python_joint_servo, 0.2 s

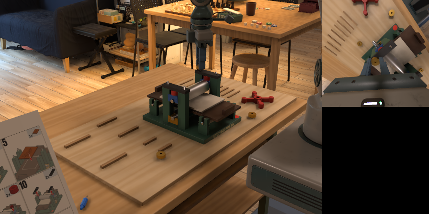R joints 58 46 69 107 -48 64 -21, 532 -84 176, -1 0 -100, -77 64 1, 23. Torso joints 543. Base. Camera -227 935 615, 61 -67 -42, -74 -67 -2
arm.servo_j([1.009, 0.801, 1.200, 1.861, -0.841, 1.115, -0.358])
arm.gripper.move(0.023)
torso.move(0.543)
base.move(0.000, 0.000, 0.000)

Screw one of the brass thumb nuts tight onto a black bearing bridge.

arm.servo_j([0.943, 0.718, 1.078, 1.854, -0.740, 1.044, 0.100])
arm.gripper.move(0.000)
base.move(0.000, 0.000, 0.001)
